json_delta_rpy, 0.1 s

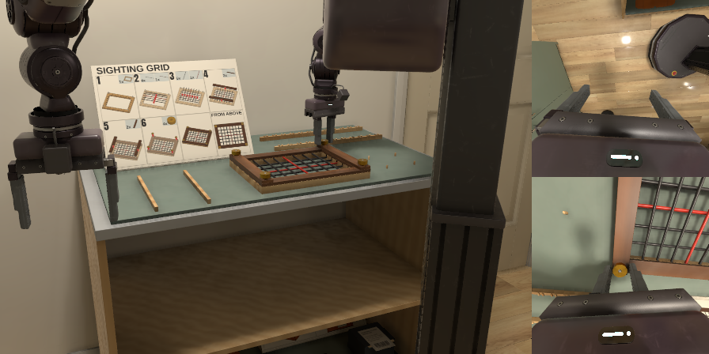R 233 -563 59, 0 0 -100, 66 75 0, 32. L 449 328 162, 0 0 -100, -88 -47 0, 110. Base. Camera -15 939 463, 26 -91 -32, -96 -27 0

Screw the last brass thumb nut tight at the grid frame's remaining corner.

{"right": {"position": {"x": 0.3, "y": 0.4, "z": 0.0}, "rotation": {"roll": 0.1, "pitch": 0.2, "yaw": 12.0}}}
